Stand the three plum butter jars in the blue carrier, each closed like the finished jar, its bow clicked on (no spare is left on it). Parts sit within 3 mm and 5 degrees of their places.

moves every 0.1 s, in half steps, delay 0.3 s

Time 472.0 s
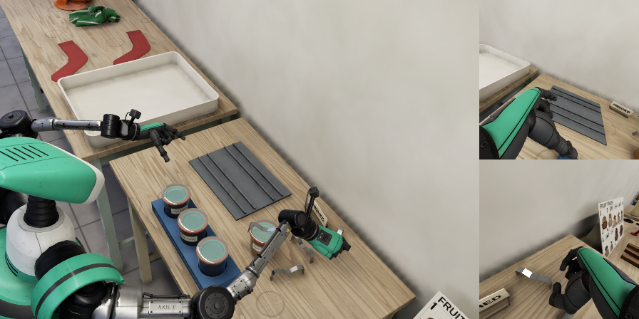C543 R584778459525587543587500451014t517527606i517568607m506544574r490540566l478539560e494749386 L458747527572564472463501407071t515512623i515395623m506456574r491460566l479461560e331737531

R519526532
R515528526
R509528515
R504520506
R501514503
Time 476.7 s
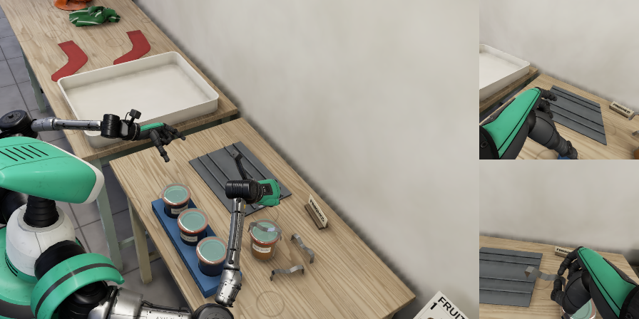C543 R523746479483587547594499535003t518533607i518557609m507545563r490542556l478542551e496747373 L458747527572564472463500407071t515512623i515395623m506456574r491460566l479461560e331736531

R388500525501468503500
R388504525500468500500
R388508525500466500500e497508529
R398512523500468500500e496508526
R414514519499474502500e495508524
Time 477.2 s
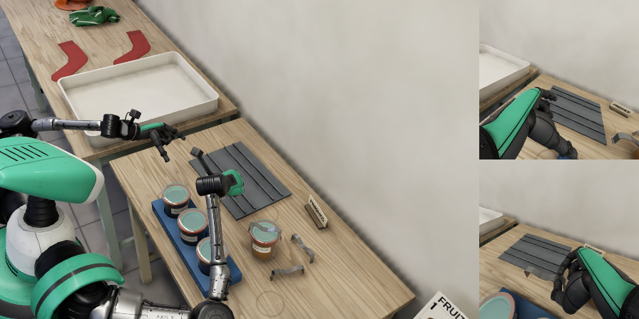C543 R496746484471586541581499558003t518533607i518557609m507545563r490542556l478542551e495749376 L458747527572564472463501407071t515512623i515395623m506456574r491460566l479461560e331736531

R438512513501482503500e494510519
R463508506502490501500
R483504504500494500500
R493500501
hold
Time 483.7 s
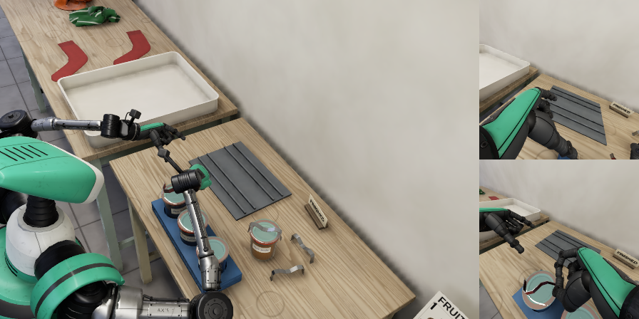C543 R469750490461587531562500578000t517540604i523549604m507545563r490543556l478542551e494752384 L457747527572564472463501407071t515512623i515395623m506456574r491460566l479461560e331736531

Rt500503502i499500502
hold
Rt501502499i501498499
Rt501502498i501496498m500500498r500501498l500501498
Rt501502498m500500497r500500497l500500498
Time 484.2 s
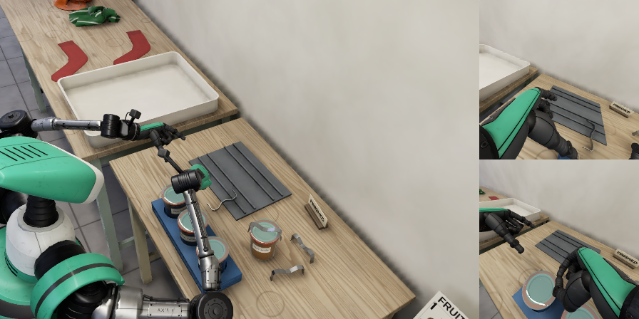C543 R469750490461587531562500578000t517539607i519552608m507543573r490540565l479539559e494752384 L457747527572564472463501407071t515512623i515395623m506456574r491460566l479461560e331736531

Rr500500497l500500497
Rm500500497r500500497l500500498
hold
Rm500500498r500501498l500501499
Ri500498499l500501499
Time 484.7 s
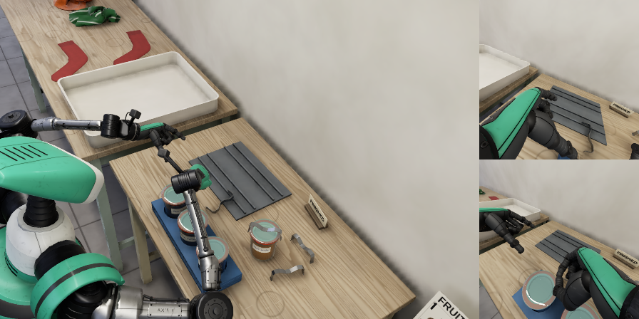C543 R469750490461587531562500578000t517540607i520551608m507544571r490540563l479539557e494752384 L457747527572564472463501407071t515512623i515395623m506456574r491460566l479461560e331736531

hold
hold
Rt501502498
Ri501499498
Ri501499499
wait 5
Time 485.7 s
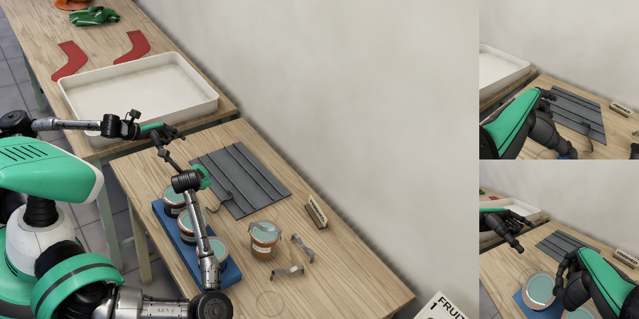C543 R469750490461587531562500578000t517540606i520551608m507544569r490541561l478540555e494752384 L457747527572564472463501407071t515512623i515395623m506456574r491460566l479461560e331736531

hold
hold
hold
hold
Rt500501499
hold
hold
hold
hold
hold
hold
Rt501502499
hold
hold
Rt500502499
hold
hold
hold
hold
hold
hold
hold
hold
hold
Rt501503499
hold
hold
hold
Rt500502499
hold
hold
hold
hold
hold
hold
hold
hold
hold
Rt501501499
hold
hold
hold
Rt500502499
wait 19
Re506484492
Ri500498499e515458480
Re518438473
Re516434472
Re511432474
Re507434477
Re503434482
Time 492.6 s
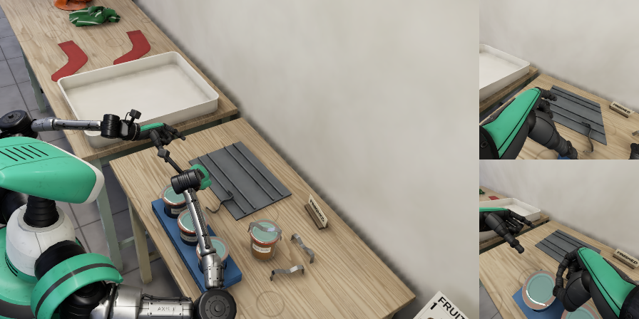C543 R469750490461587531562500578000t517540606i520551607m507544569r490541561l478540555e496745381 L458747527572564472463500407071t515512623i515395623m506456574r491460566l479461560e331737531

Re501438483
Re497436481
hold
R501498498
hold
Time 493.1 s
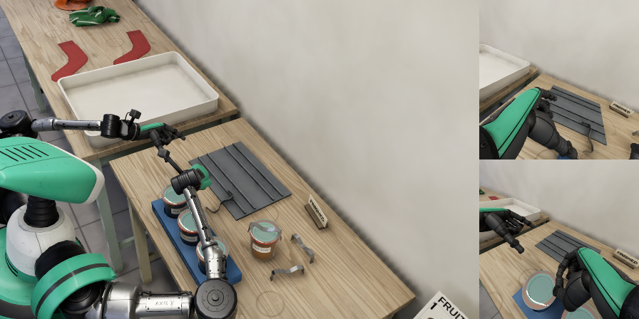C543 R469750490461587532563500578000t517540606i520551607m507544569r490541561l478540555e498728375 L457747527572564472463500407071t515512623i515395623m506456574r491460566l479461560e331737531

hold
hold
hold
hold
Rt501499502i499503504
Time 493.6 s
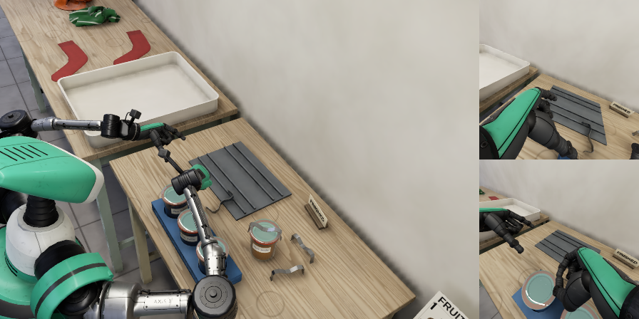C543 R470750490461587532563500578000t517540606i520551607m507544569r490541561l478540555e497723374 L458747527572564472463501407071t515512623i515395623m506456574r491460566l479461560e331736531

Rt500487514i496519516m500500501r500500501
Rt494466519i495541519m499500503r500500502l501500501
Rt498457515i496549510m499500505l500500502
Rt499462504m500500505r500500502l500500503
Rt501480499m500500503r500500502l500500502
Rt500490498i500505499l500500502
Rr500500502
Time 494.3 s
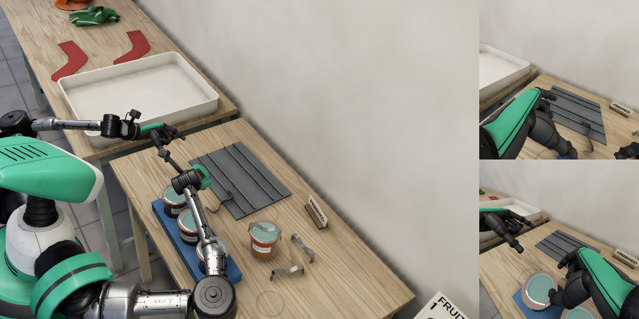C543 R470750490461587532563500578041t514510625i515590627m506544571r490541562l479540556e497723374 L457747527572564472463501407071t515512623i515395623m506456574r491460566l479461560e331736531

hold
Rl501499501
Rr500499501
R502500501t500503501i500497501
R510506508503500499500t500508501i500491501e500496500
R520512515t500511501i500488501
R527514520504502500500t500512500i500490500
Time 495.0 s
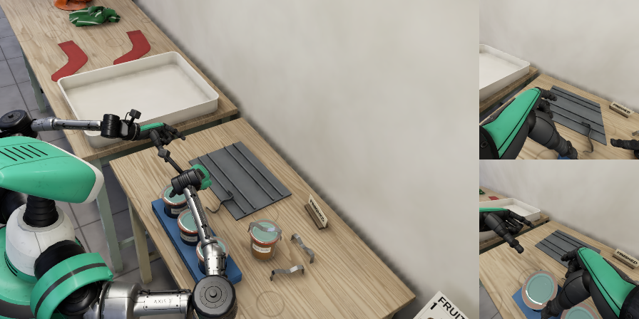C543 R470750490461587532563500578071t515488623i515604624m506544574r490541565l479539560e497723374 L457747527572564472463501407071t515512623i515395623m506456574r491460566l479461560e331736531

R530516521504504500500t500511500
R532518522505504498500t500512500i500494499
R530518521505502498500t500514500i500490500
R529518523505502498500t500512500i500489500
R529520523505504498500t500511500i500488500
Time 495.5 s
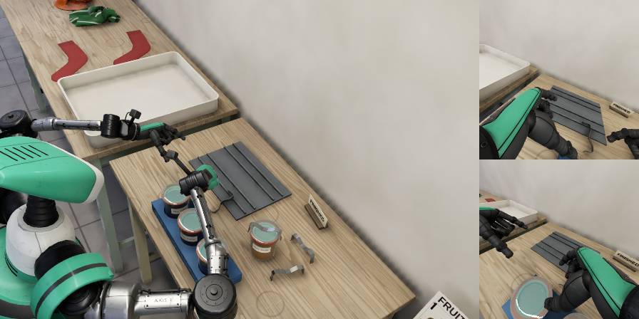C543 R476753494462586535564497577048t515504624i515590626m506544574r490540566l479539560e497724375 L458747527572564472463501407071t515512623i515395623m506456574r491460566l479461560e331736531

R530522521505504498500t500509500i500488500
R530522521504502500500t500508500i500487500
R530522521504502500500t500509500i500494500
R528522520505504498500t500503500i500494500e500508511
R528524520505504498500t500503500e500508511
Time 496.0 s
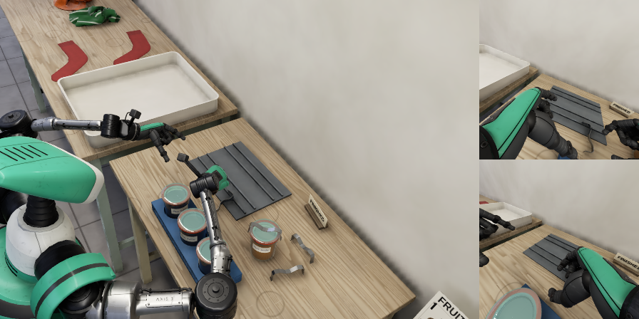C543 R484759500464585539565493575022t515521624i515573626m506543574r490540566l479539560e497728378 L457747527572564472463501407071t515512623i515395623m506456574r491460566l479461560e331736531

R528522520505502498500i500495499e499510513
R528524520505502498500t501509498i501490497m500500498r500500498l500500498
R528524520505504498500t500502499i500498499m501500500r499500500l500500499
R528526520504504500500t500501500i500502501m500500501l500500501
R528524520504502500500m500500501r500500501l500500501
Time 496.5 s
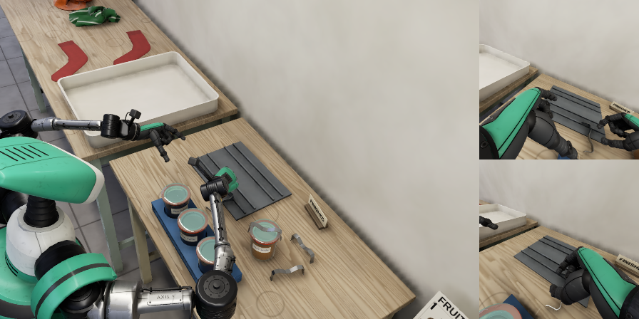C543 R492765506466584543567489574012t515527624i515564625m506543574r490540566l479539560e497731381 L458747527572564472463501407071t515512623i515395623m506456574r491460566l479461560e331737531

R527526520505502498500
R527526520505504498500
R527526518505504498500
R527528518505502498500
R525528519505502498500
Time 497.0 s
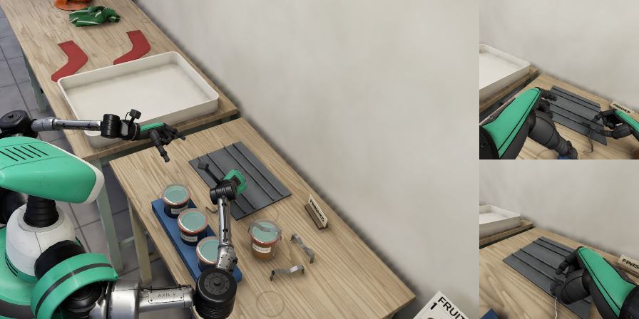C543 R499772512468582548568485571009t515529624i515564626m506543574r490540566l479539560e497735386 L458747527572564472463501407071t515512623i515395623m506456574r491460566l479461560e331736531

R523526518504504500500
R518516514
R512510507503502499500e499500508
hold
R502500501
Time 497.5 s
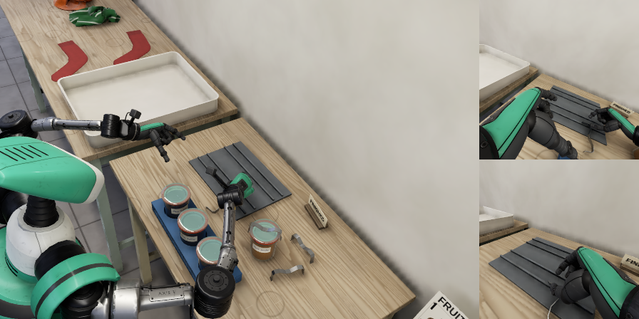C543 R506778517470580551570482569009t515529624i516564626m506543574r490540566l479539560e496740390 L458747527572564472463501407071t515512623i515395623m506456574r491460566l479461560e331736531

hold
R500500500
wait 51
R495510502502500501500
R490522504503498503500
R488530504
R492528503
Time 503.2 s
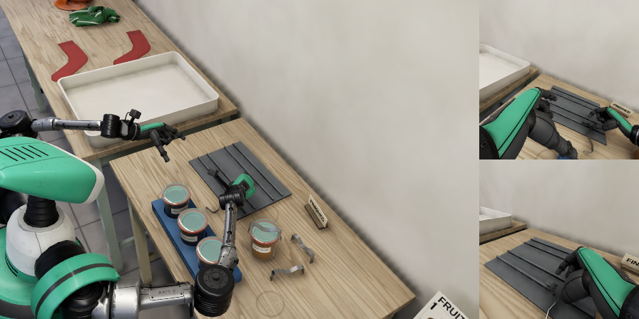C543 R507779518471580552570481568009t515529624i516564626m506543574r490540566l479539560e495740391 L457747527572564472463501407071t515512623i515395623m506456574r491460566l479461560e331737531

R496524500502500501500
R498516499
R500508500
hold
hold
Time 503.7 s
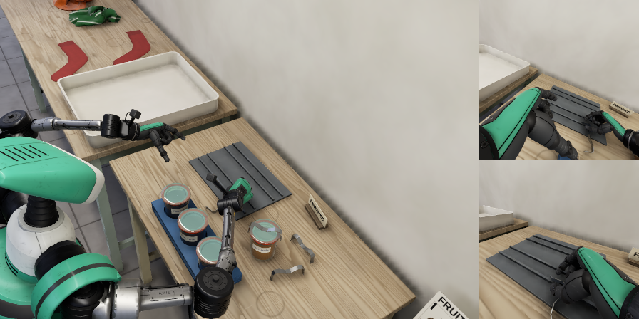C543 R505786519469579553570481569009t515529624i516564626m506543574r490540566l479539560e495744392 L457747527572564472463501407071t515512623i515395623m506456574r491460566l479461560e331737531

Rt500503500i500496500
Rt500505500i500494500
Ri500494500
Rt500504500i501493500
Rt500504500i501494500
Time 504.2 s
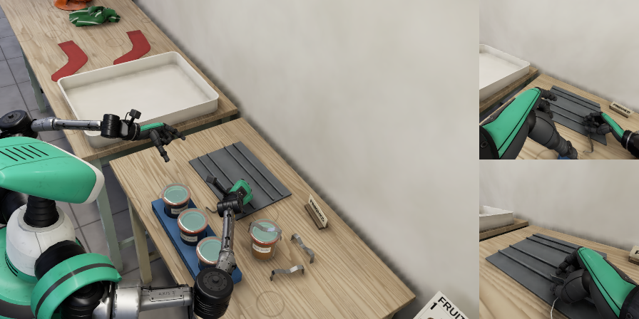C543 R505787519469578554570481569007t515531624i516563626m506543574r490540566l479539560e494744392 L457747527572564472463501407071t515512623i515395623m506456574r491460566l479461560e331737531

Rt500504500i501493499
Rt500504500
Rt500504500
Rt500501500i500499500
Rt500507497i501492497m500500499r500500499l500500499
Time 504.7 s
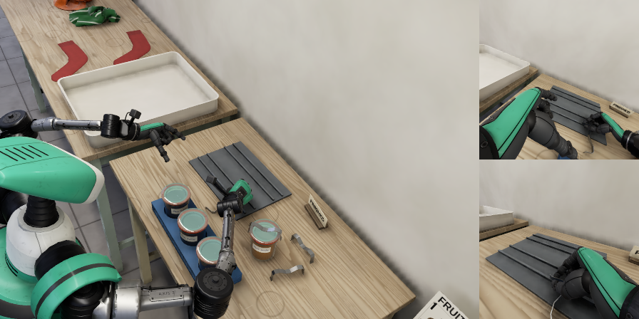C543 R505787519469578554570481569000t515537624i517553626m506543574r490540566l479539560e494744392 L457747527572564472463501407071t515512623i515395623m506456574r491460566l479461560e331737531

Rt501514494i503484493m500500497r500500497l501500497
Rt502519492i504480491
Ri503482492m500500497r500500497
Rm500500497r500500497l501500497
Rm500500497
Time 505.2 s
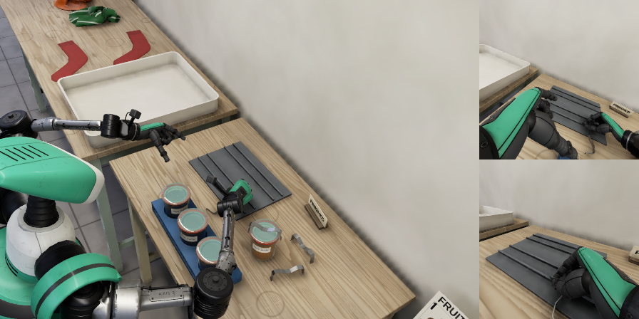C543 R505787519469578554570481569000t515539624i517550625m506544572r490540564l479539558e494744392 L457747527572564472463501407071t515512623i515395623m506456574r491460566l479461560e331737531

Rm500500497r500500497
R500498500m500500497r500500497l500500498
R501486498498500499500
R503470499497500497500m500500497r500501498l500501498
R512464498493498491500
